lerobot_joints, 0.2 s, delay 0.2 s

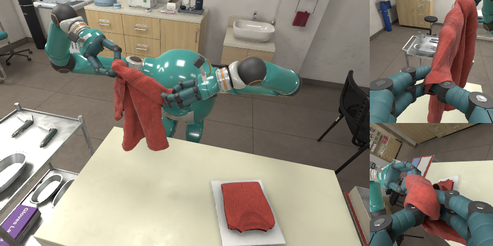R joints 127 75 -38 93 -62 71 -40, 523 -83 1243, 36 83 -43, 42 -56 -72, 0, tips 0 -5 141, 12 5 144, -12 7 145. L joints 144 79 -79 85 -27 59 -130, 556 78 1203, 18 -90 -40, -98 -19 -1, 0, tips 0 2 140, 12 -8 145, -12 -7 145. Torso joints 319. Base. Camera 1054 224 1545, -75 -14 -64, -22 97 5
{"right_j1.pos": 127.3, "right_j2.pos": 74.5, "right_j3.pos": -37.6, "right_j4.pos": 93.0, "right_j5.pos": -61.9, "right_j6.pos": 70.8, "right_j7.pos": -40.3, "right_grip.pos": 0, "right_thumb_x.pos": 0.0, "right_thumb_y.pos": -5.0, "right_thumb_z.pos": 141.2, "right_index_x.pos": 11.5, "right_index_y.pos": 5.0, "right_index_z.pos": 143.7, "right_middle_x.pos": -11.5, "right_middle_y.pos": 7.3, "right_middle_z.pos": 144.8, "left_j1.pos": 144.4, "left_j2.pos": 79.4, "left_j3.pos": -78.7, "left_j4.pos": 85.0, "left_j5.pos": -27.3, "left_j6.pos": 59.1, "left_j7.pos": -130.1, "left_grip.pos": 0, "left_thumb_x.pos": 0.0, "left_thumb_y.pos": 2.4, "left_thumb_z.pos": 140.4, "left_index_x.pos": 11.5, "left_index_y.pos": -7.9, "left_index_z.pos": 145.2, "left_middle_x.pos": -11.5, "left_middle_y.pos": -7.4, "left_middle_z.pos": 144.9, "t1.pos": 319.5, "forward.pos": 0.0, "left.pos": 0.0, "turn_left.pos": 0.0}

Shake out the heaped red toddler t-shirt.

{"right_j1.pos": 125.0, "right_j2.pos": 73.0, "right_j3.pos": -35.0, "right_j4.pos": 90.9, "right_j5.pos": -60.8, "right_j6.pos": 75.1, "right_j7.pos": -59.4, "right_grip.pos": 0, "right_thumb_x.pos": 0.0, "right_thumb_y.pos": 13.1, "right_thumb_z.pos": 130.3, "right_index_x.pos": 11.5, "right_index_y.pos": -9.7, "right_index_z.pos": 135.8, "right_middle_x.pos": -11.5, "right_middle_y.pos": -10.1, "right_middle_z.pos": 136.1, "left_j1.pos": 146.8, "left_j2.pos": 80.2, "left_j3.pos": -79.6, "left_j4.pos": 85.0, "left_j5.pos": -29.8, "left_j6.pos": 62.4, "left_j7.pos": -127.0, "left_grip.pos": 0, "left_thumb_x.pos": 0.0, "left_thumb_y.pos": -14.6, "left_thumb_z.pos": 130.2, "left_index_x.pos": 11.5, "left_index_y.pos": 9.9, "left_index_z.pos": 135.7, "left_middle_x.pos": -11.5, "left_middle_y.pos": 10.2, "left_middle_z.pos": 136.4, "t1.pos": 319.5, "forward.pos": 0.0, "left.pos": 0.0, "turn_left.pos": 0.0}
